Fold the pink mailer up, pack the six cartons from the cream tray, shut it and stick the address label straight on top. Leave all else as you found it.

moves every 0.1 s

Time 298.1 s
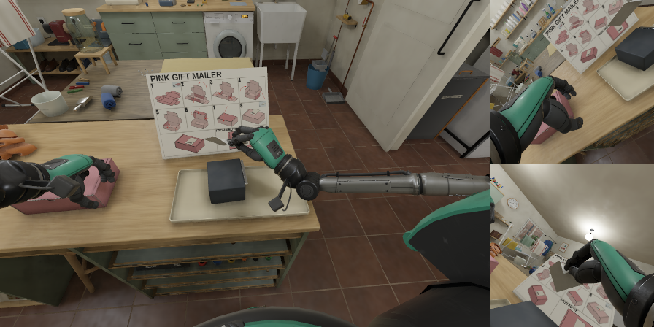C547 R492591356430539559472408528000t514549622i523548624m505553625r490543557l478542551e604558294 L416597320500599511498511401050t515486624i524421626m506421625r490460566l478461560e375553215 E481546

R473498494499521498500t508529482i495486492
R471499494499521498500m499480487r500500499
R470501494499521497500m499479486
R468501493499521497500
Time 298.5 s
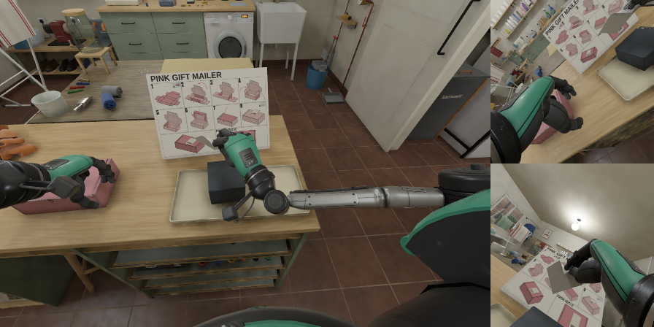C547 R481591354450542576479409536000t514549622i523548624m505553625r490543556l478542551e594569297 L416597320500599511498511401050t515486624i524421626m506421625r490460566l478461560e375553215 E481546

R465502493499521497500
R463504493499520497500e442535506
R470503494500516498500
R484501497500509499500
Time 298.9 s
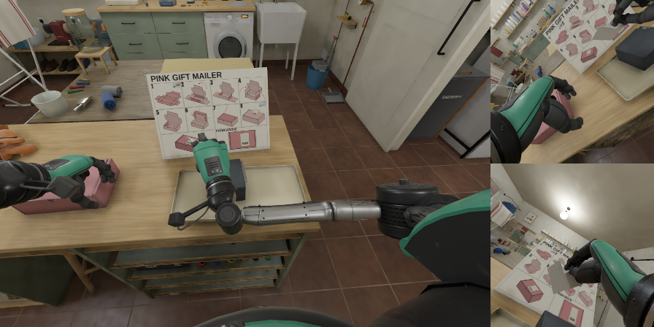C547 R469593352471544585486410541000t514549622i523548624m505553625r490543556l478542551e574582300 L416597320500599511498511401050t515486624i524421626m506421625r490460566l478461560e376553215 E481546

hold
hold
R501499500t507528483m499478485
R502499500500499500500
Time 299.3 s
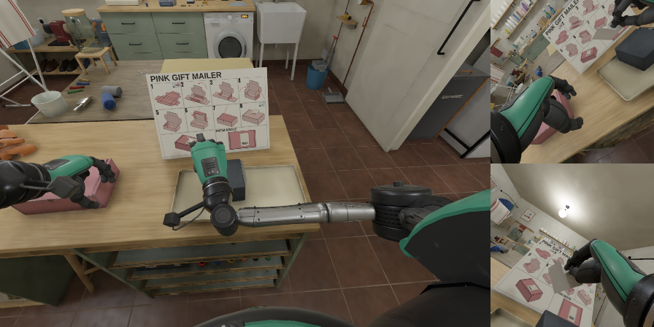C547 R469593352472544585486410542000t514549622i523548624m505553625r490543556l478542551e571584299 L416597320500599511498511401050t515486624i524421626m506421625r490460566l478461560e375553215 E481546

R514499503501492501500
R528500505501485502500
R536500507501480502500
R536500506501479502500
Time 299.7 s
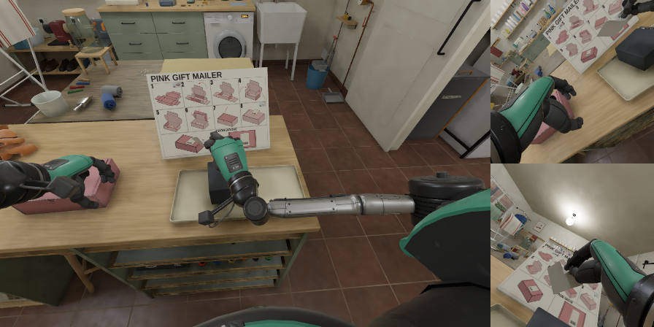C547 R479592354454542578480409537000t514549622i523548624m505553625r490543556l478542551e586576299 L416597320500599511498511401050t515486624i524421626m506421625r490460566l478461560e375553215 E481546

R533501506502479502500
R530502506501479502500
R528502507501479502500
R526502507501480502500
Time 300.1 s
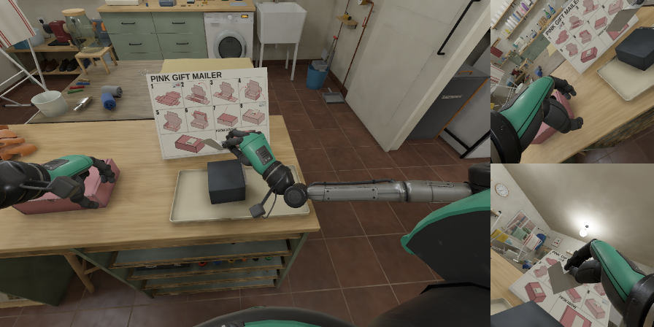C547 R490593356433539563473408528000t514549622i523548624m505553625r490543556l478542551e601563295 L416597320500599511498511401050t515486624i524421626m506421625r490460566l478461560e376553215 E481546

R525503506501480502500
R523503506501479502500
R521503506501479503500m499477484
R518504505500479503500e497489509
